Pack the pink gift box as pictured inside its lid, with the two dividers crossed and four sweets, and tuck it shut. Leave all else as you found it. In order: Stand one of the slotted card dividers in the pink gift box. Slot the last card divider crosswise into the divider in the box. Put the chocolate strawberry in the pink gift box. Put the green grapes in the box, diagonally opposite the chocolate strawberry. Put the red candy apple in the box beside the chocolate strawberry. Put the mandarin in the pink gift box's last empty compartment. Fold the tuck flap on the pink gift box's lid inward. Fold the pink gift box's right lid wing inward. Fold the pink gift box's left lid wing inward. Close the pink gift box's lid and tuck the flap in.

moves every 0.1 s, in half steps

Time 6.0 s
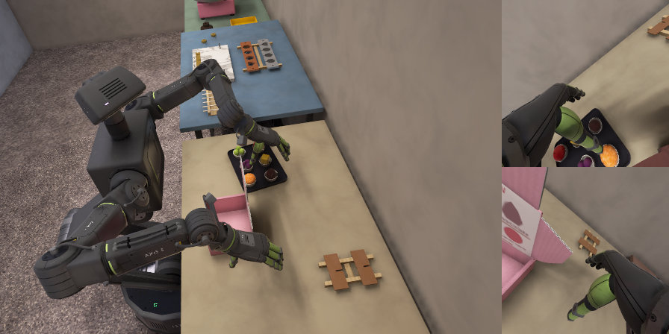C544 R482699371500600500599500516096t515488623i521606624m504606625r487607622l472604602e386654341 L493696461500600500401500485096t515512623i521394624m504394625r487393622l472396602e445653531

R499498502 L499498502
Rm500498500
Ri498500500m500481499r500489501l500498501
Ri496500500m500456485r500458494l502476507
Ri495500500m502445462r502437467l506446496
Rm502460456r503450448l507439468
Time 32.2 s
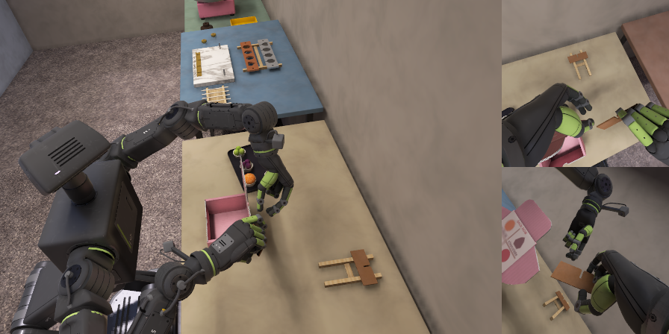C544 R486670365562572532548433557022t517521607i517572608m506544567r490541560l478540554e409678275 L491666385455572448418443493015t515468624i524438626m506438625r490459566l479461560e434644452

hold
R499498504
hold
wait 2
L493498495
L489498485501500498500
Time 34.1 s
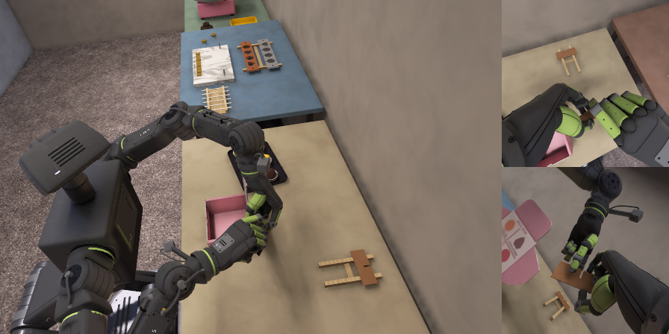C544 R486671366562572532548433557022t517521607i517572608m506544567r490541560l478540554e410678275 L483670373455572448417444495015t515468624i524438626m506438625r490459566l479461560e433644451

hold
L499496502
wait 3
Lt500495500i500506500m500505500
L496500500499500497500
Lt500495500i500507499m500505500
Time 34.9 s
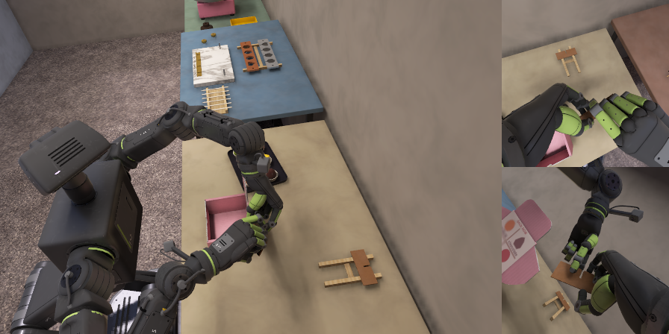C544 R486671366562572532548433557022t517521607i517572608m506544567r490541560l478540554e410678275 L483670372455573448417445495007t515464624i524442626m506442625r490459566l479461560e433644451

Lt500495500i500507499m500505500
Lt500496500i500506500m500505500
Lt500499500i500501500m500505500
Lt500496498i499502498m500501499
Lt501490496i498505497m500502498r500500497l500500498
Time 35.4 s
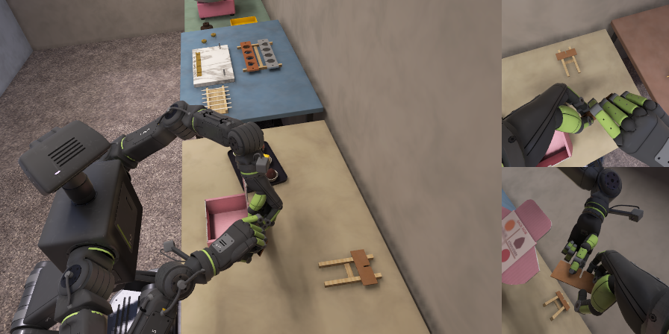C544 R486671366562572532548433557022t517521607i517572608m506544567r490541560l478540554e410678275 L483670372455573448417445495000t515463625i524447627m506447626r490459566l479461560e433644452

Lt501484494i498506496m500504497l501500497
Li498507497r500500497
Ri501497499r500501499l500500499 Lr500500497l501499497
Rt500501500i500499500r500500499
Rt500499500i500501500r500499500l500500501 Lt501488496i499508497m499506497r500500497l500500498
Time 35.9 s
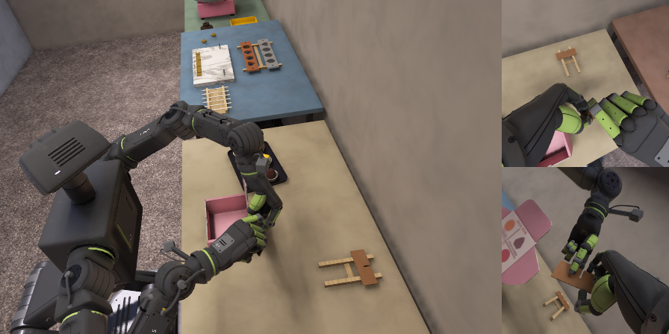C544 R486670366562572532548433557022t517521607i517572608m506544567r490541559l478540554e410678275 L483671372455573448417445495000t515460624i523446625m507447625r490459562l479460555e433644452

Rt499497500i499503500r500500501l500500501 Lr500500497l500500498
Rt498495501i499505500
Rt499493502i499507501m500500503r500500502l500500502 Lr500499497l500499498
Rt500496501i499504501m500500505r500499504
Rm500500506r500499505
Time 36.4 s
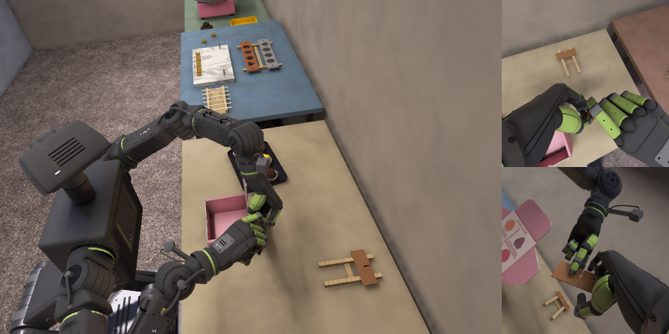C544 R486671366562572532548433557032t516514608i516579609m506543569r490541562l478540556e410678275 L483670372455573448417445495000t515460624i524447625m506447625r491459558l479459553e433644452

Rr500499503l500500502 Lr499499499l500499499
R494492500r500500502
R490486494m500500501l501499503
R489474478499502502500m500500501l501499502 L495498502t502487495r500499499l500499499
R495468464500502506500 L488500502503500499500
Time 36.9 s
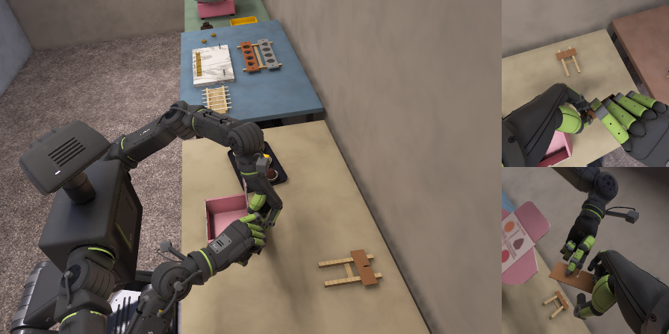C544 R485668363562572531549434557032t516514608i516579609m506543574r491540566l479539559e408678274 L483671372455573448417445495000t515460624i524447625m506447625r490458557l478458551e433644452

R522478451500504515500 L468510500509502493500
R551498449501508524500 L444522501515502484500
R572520466500512528500e532482513 L426534513519502480500
R580538489500514528500e546478521 L420540528522502477500e470462548
R581548509501516524500e555478529 L427542548526504474500
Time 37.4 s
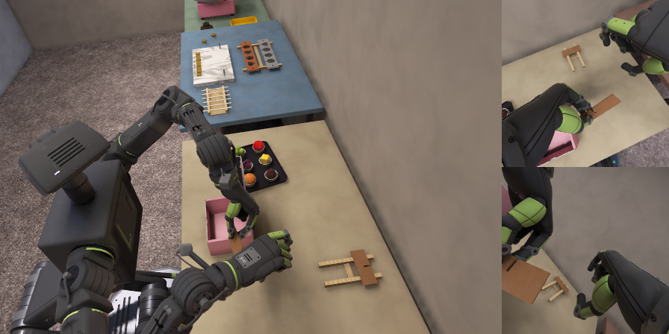C544 R499670353547584528566446551032t516514608i516579609m506544574r491540566l479539560e414675277 L469678375466585460409459489000t515460624i524447625m506447625r490457556l478458551e428636462

R580556521500518522500 L439542566528504474500
R578558531500518522500 L454536583527502476500
R576562537501518520500 L467530592527502476500
R572562540501518520500 L478524597529504477500
R572560540501516520500 L484520597529504477500e458476541
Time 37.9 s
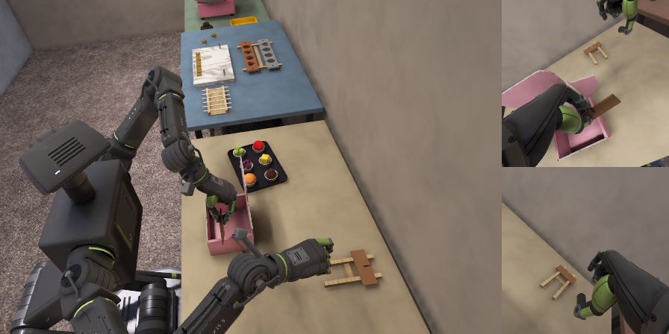C544 R520687360532592522583461539032t516514608i516579609m506544574r491540566l479539560e432671289 L459688399488598484402485484000t515460624i524447625m506447625r490457556l478458551e418628477

R573560538503516520500 L488524594529502477500
R571560537503518520500 L490528589528502479500
R571560537504516521500 L493536571521502485500
R573562538504516521500e560508582 L495538550515500489500
R574562536504516523500e557510594 L498528525
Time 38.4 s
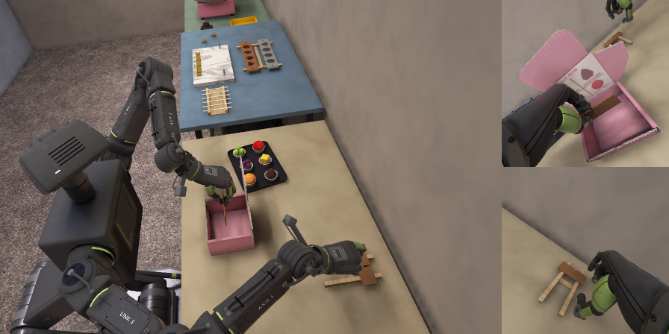C544 R540705370515596522595480525032t516514608i516579609m506544574r491540566l479539560e449673308 L458698420505600505401506485000t515460624i524447625m506447625r490457556l478458551e411625485

R571558533505514524500 L499514508503500497500
R562550527504512521500 L497504503
R553540524504512517500
R534528518504508510500
R515516510502504505500
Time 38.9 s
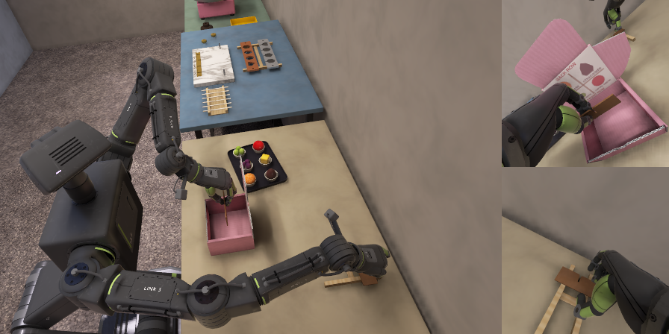C544 R555718377499597526599497515032t516514608i516579609m506544574r491540566l479539560e460678335 L458700422506600506401507485000t515460624i524447625m506447625r490457556l478458551e411625485

R506504502
R501498503
hold
hold
R499502497 L501510498
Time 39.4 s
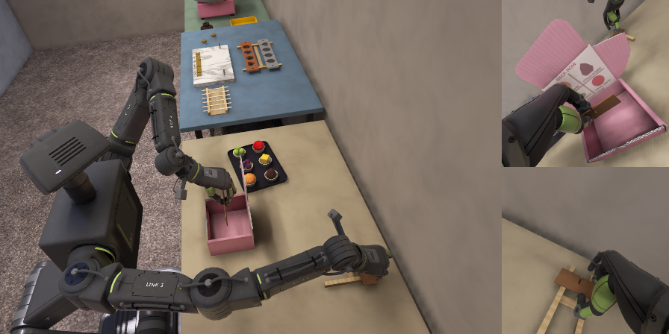C544 R556719377498597526599498514032t516514608i516579609m506544574r491540566l479539560e461679338 L458699421506600506401507485000t515460624i524447625m506447625r490457556l478458551e411625485

R500508496 L504522495
R501516492 L505542493501500503500e521508480
R501520492499502502500 L504558495
R500522494 L501566498
R500520500 L498566499
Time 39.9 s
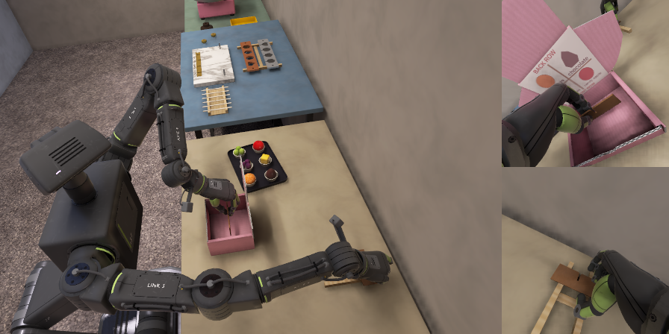C544 R557724375498597526599499513032t516514608i516579609m506544574r491540566l479539560e461681339 L459712420505600507401506485000t515460624i524447625m506447625r490457556l478458551e418629480

R497518501 L497552501e535532493
R497514503 L497536501t502488496i497508497m499505498e533536505
R497510501 L497520501e524526505
R497504501 L497510501
L497504501
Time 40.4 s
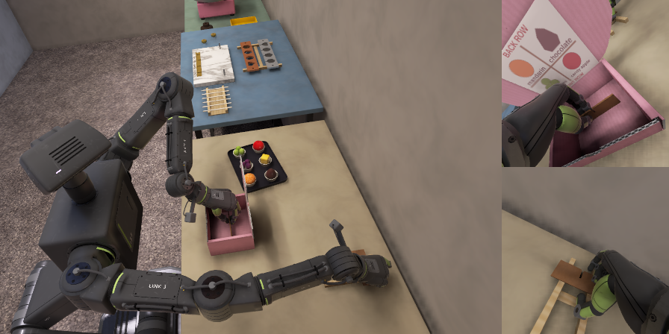C544 R557728375498597526599499513032t516514608i516579609m506544574r491540566l479539560e461683339 L459721420505600507401506485000t515460624i523447625m506447625r490457556l478458551e424635479

hold
hold
hold
L499498502500500500500
hold
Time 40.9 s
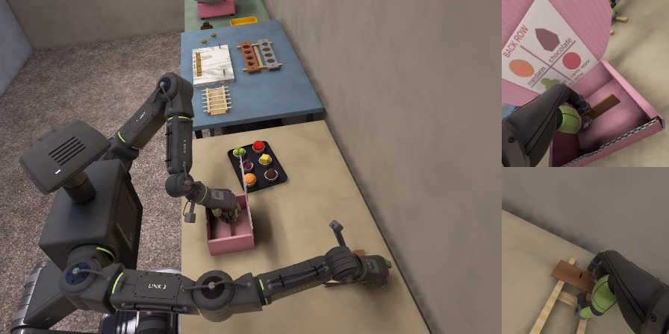C544 R557728375498597526599499513032t516514608i516579609m506544574r491540566l479539560e461683339 L459721420505600507401506485000t515460624i523447625m506447625r490457556l478458551e424635479

hold
hold
hold
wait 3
Rt500501500i500499499
R497498501501498498500t501512498i501488499 Lt501494499i499504499m500502499
